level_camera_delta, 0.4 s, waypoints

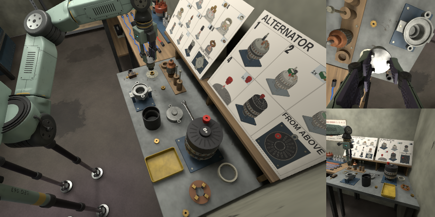R -83 489 629, 0 100 1, -76 1 -65, 32. Base. Camera 679, -3 82 57, 100 4 0

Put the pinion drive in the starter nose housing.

R469507444500558501490 B500500500
